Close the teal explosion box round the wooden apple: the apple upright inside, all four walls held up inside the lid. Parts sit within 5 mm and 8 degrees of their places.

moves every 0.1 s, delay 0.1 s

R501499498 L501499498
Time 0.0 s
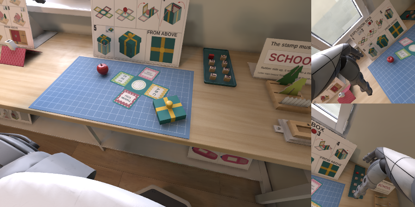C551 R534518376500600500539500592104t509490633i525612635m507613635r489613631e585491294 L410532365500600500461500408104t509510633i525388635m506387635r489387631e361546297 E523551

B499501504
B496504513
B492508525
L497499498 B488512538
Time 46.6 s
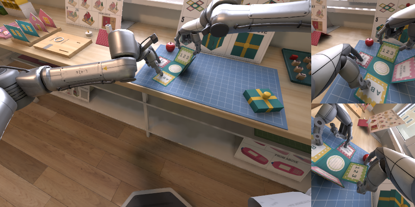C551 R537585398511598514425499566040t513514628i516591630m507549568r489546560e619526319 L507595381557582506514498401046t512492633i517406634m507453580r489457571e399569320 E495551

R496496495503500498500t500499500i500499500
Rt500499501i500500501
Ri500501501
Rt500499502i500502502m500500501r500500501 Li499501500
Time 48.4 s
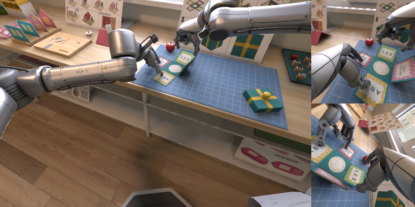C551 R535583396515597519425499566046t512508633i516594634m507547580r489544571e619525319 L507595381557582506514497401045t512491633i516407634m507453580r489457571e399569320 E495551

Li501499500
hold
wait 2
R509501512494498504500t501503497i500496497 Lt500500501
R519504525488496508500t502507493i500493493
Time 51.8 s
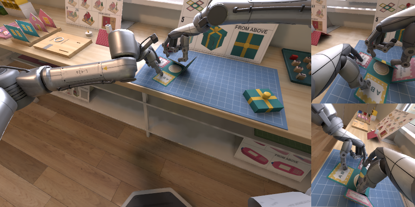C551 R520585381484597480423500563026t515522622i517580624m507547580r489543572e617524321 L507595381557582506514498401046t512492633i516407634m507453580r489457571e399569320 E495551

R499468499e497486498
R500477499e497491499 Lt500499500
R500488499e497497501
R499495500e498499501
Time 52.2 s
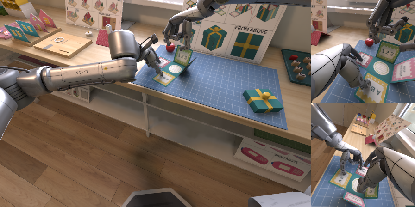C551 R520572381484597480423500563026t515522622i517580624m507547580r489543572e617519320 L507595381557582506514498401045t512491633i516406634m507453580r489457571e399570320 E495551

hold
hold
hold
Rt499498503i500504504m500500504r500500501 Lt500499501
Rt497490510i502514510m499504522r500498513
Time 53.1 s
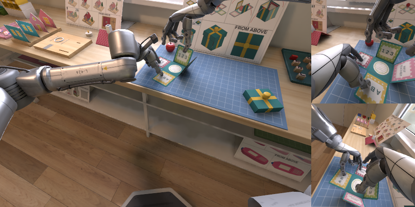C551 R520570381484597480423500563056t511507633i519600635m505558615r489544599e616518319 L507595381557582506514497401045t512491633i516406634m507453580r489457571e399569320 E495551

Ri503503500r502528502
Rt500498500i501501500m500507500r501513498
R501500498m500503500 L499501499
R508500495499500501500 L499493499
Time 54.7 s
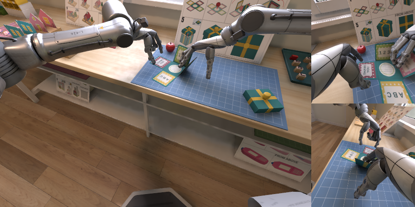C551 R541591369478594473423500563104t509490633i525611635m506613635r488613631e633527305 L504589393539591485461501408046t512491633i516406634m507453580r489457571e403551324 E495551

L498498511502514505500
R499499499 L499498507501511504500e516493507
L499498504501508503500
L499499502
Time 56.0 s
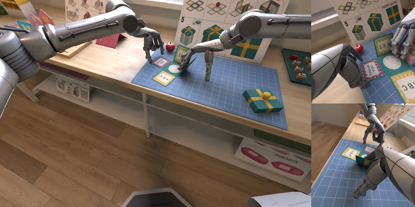C551 R540593369478594474423500563104t509490633i525611635m506613635r488613631e633528306 L503594398527594479441499419046t512491633i516406634m507453580r489457571e410549327 E495551

L499508499
L499507499
L499507499t501497497i500504497
Lt502494493i500506495
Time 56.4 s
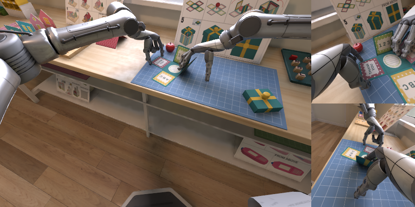C551 R540593369478594474423499563104t509490633i525611635m506613635r488613631e633528306 L503596399526594479441498420046t512492633i516406634m507453580r489457571e411551328 E495551

Lt501495495i500506495
Lt501494495i500505495
Lt501496499i500502501
Lt500494500i500507501m500500498r500500499
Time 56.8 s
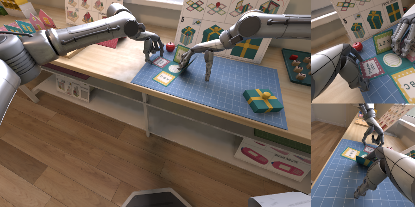C551 R540593369478594474423500563104t509490633i525611635m506613635r488613631e633528306 L503597399527594479441499420040t513488627i516409628m507453580r489457571e410551327 E495551

Lt500492500i501510501m500500496r500500497
Lt500492500
R499501499 Lt500492499m500500497r500500497
R499504499 Lt500492499m500500497r500500497
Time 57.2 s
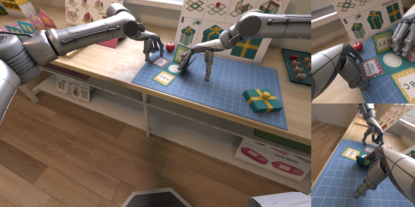C551 R540593369478594474423499563104t509490633i525611635m506613635r488613631e633528306 L503596399527594479441499419040t513487628i516409630m507453577r489457569e410551327 E495551

R499504499 L500499498501501501500
L501492497503501504500t500493499m500500497r500500497
L503487497506500507500t500493499m500500497r500499497
Rr499501500 L504485496507500508500
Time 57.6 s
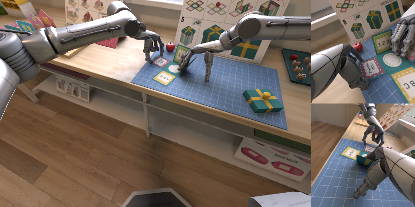C551 R540594369477594474423499563104t509490633i525611635m506613635r490612631e633529306 L503595398523596481440499420039t513486628i516409630m507453573r489457565e410550327 E495551

L504488495508500509500t500493498m500500497r500499497
R499501499 L504490495508500510500t500493498m500500497r500499497
Rr499501500 L504491495508500510500t500493498e508483502
L505492495508500510500t500493498m500499498r500499498e509484502
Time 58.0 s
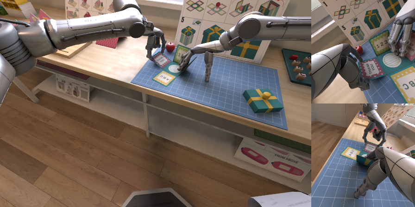C551 R540594369477594474423499564104t509490633i525611635m506613635r489613631e633529306 L504591398510599492441500420039t513486628i516409630m507453569r489455561e412544328 E495551

Rr498502500 L505492495508500510500t500493498r500498499
L505492494508500510500t500493499
L506491493508500510500t500493499
L507491493508500510500t500493499
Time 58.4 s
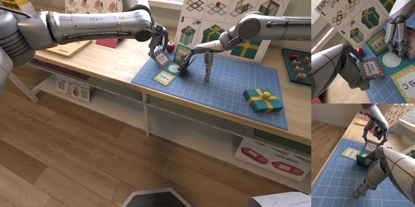C551 R540594369477594474423499563104t509490633i525611635m506613635r489614631e633529306 L505588396496600504441501420039t513486628i516409630m507452568r489453560e415538328 E495551

L508490492508500509500t500493498i501510499
Rr498501501 L509490491507500508500t500493498
L507492493505500506500t500497500i501505500
L504495496t500501500i500501500
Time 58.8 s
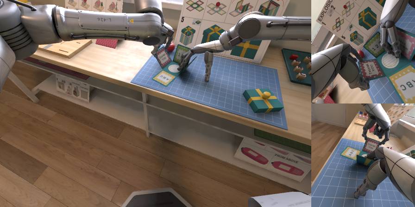C551 R540594369477594474423499563104t509490633i525611635m506613635r489614632e633529306 L508584394483598514441501420039t513486628i516409630m507452568r489453560e420533329 E495551

Lt500501501i500500501
Rr498501500 Lt500501501i500499501
Lt500501502i500498502m500500501
Rr498501499 Lt499502503i500497503m500501506r500502505
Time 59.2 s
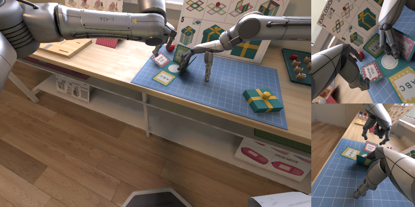C551 R540594369477594475423498563104t509490633i525611635m506613635r488615632e633529306 L509583394482597515441501420041t513487629i516408631m507452568r489453560e421532329 E495551

Rr499499499 Lt499502503i500498503
Rr499500499 Lt499502502m500500507r500501506
Rr499498500 Lt499503501i500501501m500500506r500501506
L499499499501500500500i500501500m500500506r500501505
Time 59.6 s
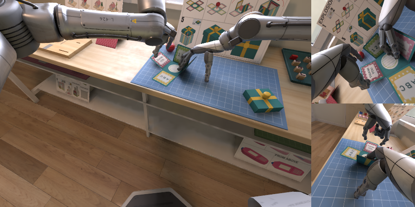C551 R540594369477594474423499563104t509490633i525611635m506613635r488615630e633529306 L509583394482597515441501420044t512490633i516406634m507453575r489455566e421532329 E495551

Rr499497501 Lr500502504
Lr500501502
hold
Rr499496501
hold
Rr500496502 L493500504497501497500t501497497i500503497
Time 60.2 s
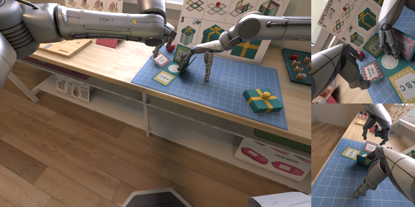C551 R540594369477594474423499563104t509490633i525611635m506613635r488615630e633529306 L509583394482597516441502420046t512492633i516407634m507453580r489457571e421532329 E495551

R500501499499500499500r500495502 L483501513492503492500t502493493i500507493
L474504520488503488500t502491490i500510490
L471507522487502486500t502490492i500510492
R499501498 L475511519488500485500t500498500i500502500
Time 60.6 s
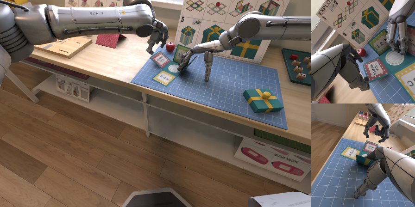C551 R540594369478594474423499563104t509490633i525611635m506613635r489614631e633529306 L502585399494600504438499421033t514483625i516416626m507453580r489457571e416535328 E495551

Rr499495501 L481516514489499485500t499502502i500499499
L487519508490500486500t500501499i500502499
L494519503492500488500i501503497
L502516497494500491500t501496497
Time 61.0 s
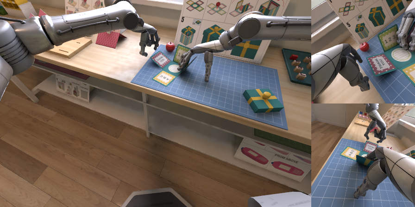C551 R540594369477594475423499563104t509490633i525611635m506613635r489614631e633529306 L496592404514598488438499422031t514483624i516419624m507453580r489457571e411543327 E495551

Rr499495501 L508510492496500495500t501496499i500501500
L510500491t500498501i500503500m500500499e503499501
L510489490t500501500i499500500m500501500
L511481489m500500501
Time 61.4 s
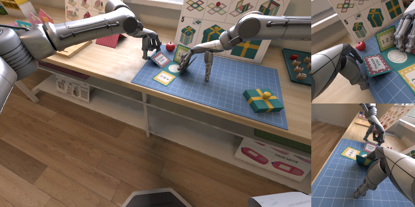C551 R540594369477594475423499563104t509490633i525611635m506613635r489613631e633528306 L500595401520597483438499422026t515479623i517422623m507453580r489457571e411547327 E495551

L513478487t500498499i500502499m500500499
Rr499496502 L515479485t500495499i501506499m500500497r500500497
L517481483t500494499i501506499
R500501498 L519484482t500500501i500497501m500500501r500500501
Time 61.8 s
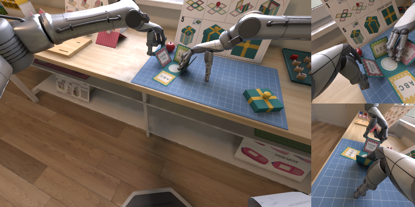C551 R540594369477594474423499563104t509490633i525611635m506613635r489613631e633528306 L505587397520597484438500422024t515478622i517423623m507453579r489457570e411542327 E495551

Rr498496501 L519487481t500502500i499494501
L519491482i499493501
Rr498496501 L519496482t500501500m500500501
L519500482
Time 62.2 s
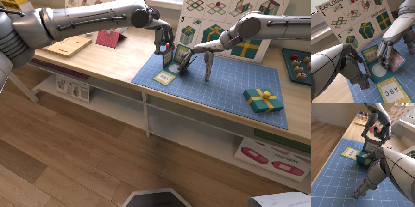C551 R540593369477594475423498563104t509490633i525611635m506613635r489613632e633528306 L514582389520597484438500422026t515478622i517419624m507453580r489457571e413539328 E495551

L520504482
Rr499497501 L517506485
L510505490i500501500
L504503495
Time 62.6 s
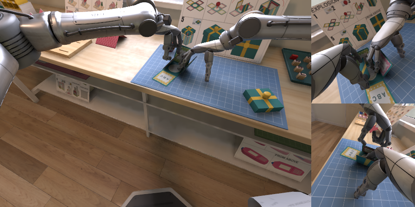C551 R540593369477594475422498563104t509490633i525611635m506613635r489613632e633528306 L521584383520597484438499422026t515478622i516418624m507453580r489457571e416540329 E495551

hold
L500494498i500501500e501496500
L499483499i500501500e502489500
Rr498497500 L499471498500498500500t499504501i500497501e502483499
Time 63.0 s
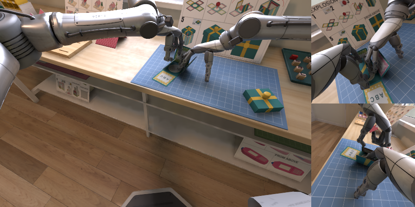C551 R540594369477594474423499563104t509490633i525611635m506613635r489613632e633529306 L522583382520597484438499422026t515478622i516419624m507453580r489457571e417540329 E495551

L498464497500496499500t499508504i500493504e501479498
L495469494500492499500t498511507i500491508
L492484490500486499500t497514509i500490509
R499499499 L491498487500482499500t498508507
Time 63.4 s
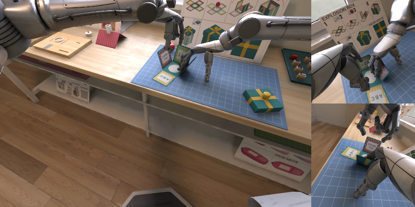C551 R540594369477594474422499563104t509490633i525611635m506613635r489613631e633529306 L521571381522596485445500416039t513487628i516411630m507453580r489457571e416532328 E495551

R499496499 L490503487500480499500
R500495499 L491503487500481499500t500499501
Rr500499501 L491503487500481499500
Rr501502500 L491503487500481499500
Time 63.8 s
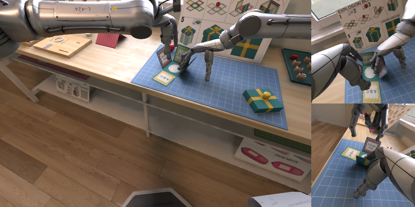C551 R541593369478594474423500563104t509490633i525611635m506613635r487610632e633528306 L518572376527596493470501405046t512492633i516406634m507453580r489457571e411531326 E495551

Rr502503500 L491503487500481499500
L491503487499481499500
L491504486499481500500
L492504486500480500500e507496502
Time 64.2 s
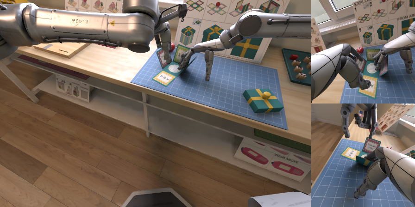C551 R541593369478594473423500563104t509490633i525611635m506613635r489613632e633528306 L514573371530595500498501400046t512492633i516406634m507453580r489457571e410532326 E495551

L492503486500480500500
L493504488500481499500
L493507489499481499500
L494509491499481500500
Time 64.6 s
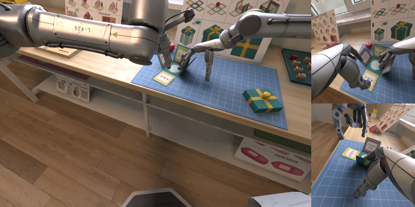C551 R541593369478594473423500563104t509490633i525611635m506613635r489613632e633528306 L511575367531595508523501403046t512492633i516406634m507453580r489457571e413531327 E495551

L496511492499481500500
L497513493500480500500
L497514494500480500500e520505506
L497514494499480500500
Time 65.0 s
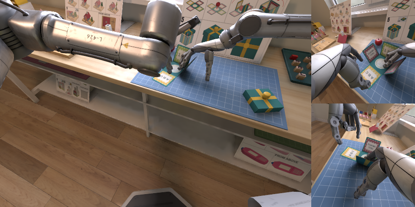C551 R541593369478594473423500563104t509490633i525611635m506613635r489613632e633528306 L509580365528594518552500415046t512492633i516406634m507453580r489457571e419533329 E495551

L497513494499481500500e520504505
L497513494499482500500e519495503
L497511495500483500500e519486501
L498509495500486500500e517485500
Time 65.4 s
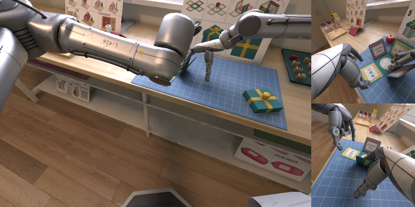C551 R540593369478594473423500563104t509490633i525611635m506613635r489613632e633528306 L508586363524594524573499431046t512492633i516406634m507453580r489457571e426533330 E495551

L498506497500489500500e513489500
L499504498500493500500e508493500
Le504497500
hold
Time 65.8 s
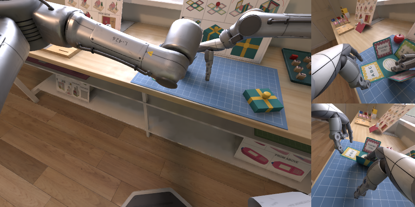C551 R540593369478594473423500563104t509490633i525611635m506613635r489613632e632528306 L508588362521594527581499442046t512492633i516406634m507453580r489457571e432528330 E495551

hold
L499506498
L499514498500500499500
R499499499 L499517498
L499514499
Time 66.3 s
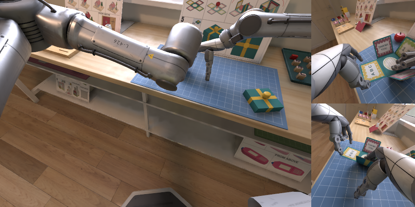C551 R540592369478594473423500563104t509490633i525611635m506613635r489613632e632528306 L508590362520594527581499442046t512492633i516406634m507453580r489457571e432530331 E495551

L499511498
L499509498
L500507499t501498498i500502498
Lt501495495i499506495
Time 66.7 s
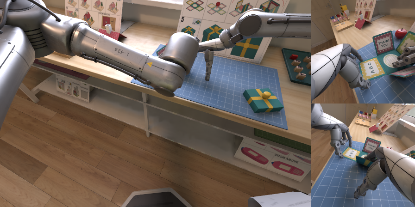C551 R540592369478594473423500563104t509490633i525611635m506613635r489613632e633528306 L508595362521594527582498442046t512492633i516406634m507453580r489457571e432533331 E495551

Lt501494495
Lt502494495i500507495
L498503499500500501500t501494495i500506495
Lt500496499i500504500
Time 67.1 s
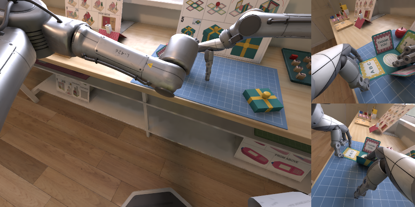C551 R540593369478594473423500563104t509490633i525611635m506613635r489613632e632528306 L508596362522594527582498442040t513488628i516410629m507453580r489457571e432533331 E495551

Lt500493501i501509501m500500498r500500498
Lt500493502i501511502m500500496r500500497
L500502499t500492500i501511499r500500497
R499502499 Lt500491499m500500497r500500497
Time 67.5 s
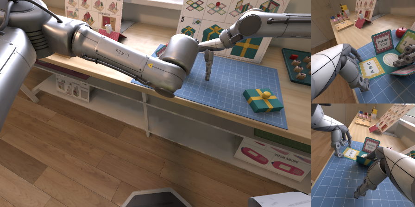C551 R540592369478594473423500563104t509490633i525611635m506613635r489613632e632528306 L507596362521594527582498442040t513488628i516410629m507453578r489457570e432533332 E495551

R499504499 L500501499t500491498m500500497r500500497
R499503499 L501495500497500502500
L502488501494500505500t500492499m500500497r500499497
Rr499500500 L502485502492500507500t500492499m500500497r500499497e514478498
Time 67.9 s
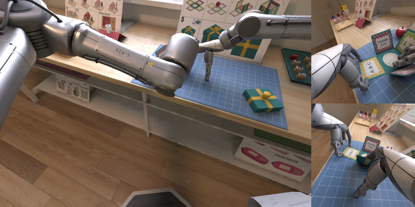C551 R540593369478594474423500563104t509490633i525611635m506613635r490614632e633529306 L508596362520595525582498442039t513487628i516409629m507453574r489457566e432533331 E495551

L502487503491500507500t500492499m500500497e517470496
L503489503490500507500t500492499m500500497r500499497e520467494
R499501499r499499500 L503491503490501508500t500491498m500500497e522472494
L503491504490501508500t500491498m500499498r500499498e524474493
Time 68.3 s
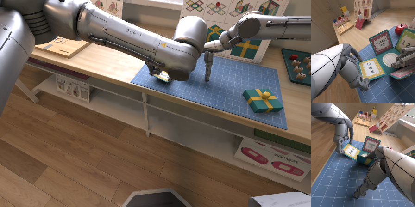C551 R540594369478594474423499563104t509490633i525611635m506613635r489614631e633529306 L508592363510599513582499443040t513487628i516410629m507453571r489455563e439522330 E495551

Rr498499500 L503491504491500508500t500492498m500499498r500499498e526478493
L504491504491500508500t500492498e527481492
L504491505490500508500t500492498m500499499r500499499e529484492
L505492506490500508500t500492499e531486491
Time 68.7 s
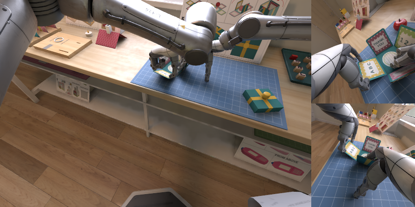C551 R540594369478594474423499563104t509490633i525611635m506613635r489613631e633529306 L509588364499600498582500443040t513487628i516409629m507452568r489454560e449512327 E495551

L505491507491501507500t500492499e531490492
L506490509492501507500t500492499e529498494
L506490508493500506500t500494499i502508499e525505497
L504494505t500498500i501503500e516506499
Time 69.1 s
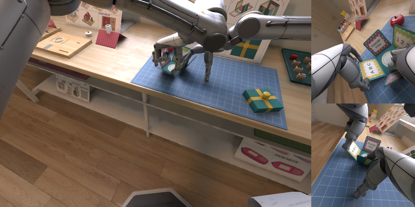C551 R540594369478594474423499563104t509490633i525611635m506613635r489614631e632529306 L511585367488598484582501442040t513487628i515409629m507451567r489453560e461508324 E495551

Lt500500501i500499500
Rr498499501 L499499499t500501501i500499501
Lt500502502i500498502
Lt499504503i500497504m500501504r500501503
